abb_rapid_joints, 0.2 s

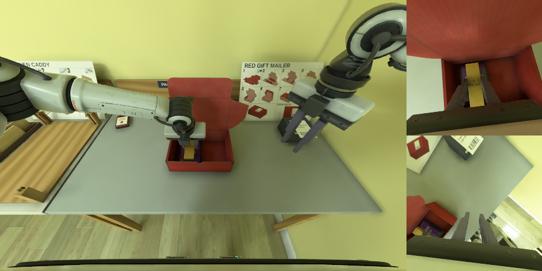R joints 115 58 -102 115 -74 94 -64, 395 -256 223, -1 0 -100, -86 -50 1, 30. L joints 98 20 -112 101 -107 67 -94, 507 56 72, 34 0 -94, -1 -100 0, 39. Torso joints 361. Base. Head 0 48. Camera 149 0 528, 67 0 -74, 0 -100 0
T_ROB_R: MoveAbsJ [115.1,58.3,-101.6,115.4,-73.6,93.6,-64.0], vmax, fine, tool0;
T_ROB_R: g_MoveTo 29.7;
T_ROB_L: MoveAbsJ [97.9,20.1,-112.1,101.2,-107.2,66.9,-94.0], vmax, fine, tool0;
T_ROB_L: g_MoveTo 39.4;
Set_torso [361.0];
Set_base [0.0,0.0,0.0];
Set_head [0.0,48.0];

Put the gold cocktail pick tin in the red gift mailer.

T_ROB_L: MoveAbsJ [95.4,19.5,-113.6,100.2,-110.2,65.1,-92.7], vmax, fine, tool0;
T_ROB_L: g_MoveTo 34.4;
Set_base [-0.1,-0.1,0.0];
Set_head [-0.1,48.0];
